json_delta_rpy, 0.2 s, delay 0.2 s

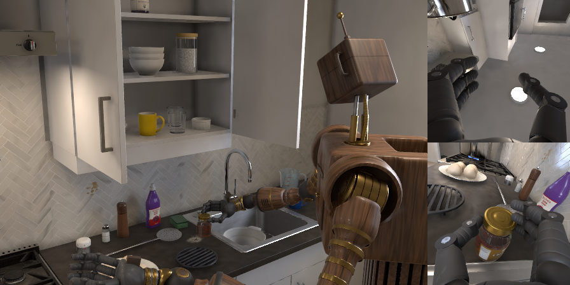R 609 -509 102, 81 56 -14, 57 -74 34, 45, tips 0 -34 145, 23 27 146, 0 28 147, -23 33 147. L 730 579 414, 88 40 26, -44 89 13, 66, tips 0 42 145, 23 -41 146, 0 -41 146, -23 -41 146. Camera 320 1378 918, 13 -96 -23, -99 -14 1

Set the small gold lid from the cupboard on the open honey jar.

{"right": {"grip": 0.23, "thumb": {"thumb_x": 0.0, "thumb_y": -2.0, "thumb_z": 0.8}, "middle": {"middle_x": 0.0, "middle_y": 1.3, "middle_z": -0.3}, "ring": {"ring_x": 0.0, "ring_y": 2.8, "ring_z": 1.0}}}
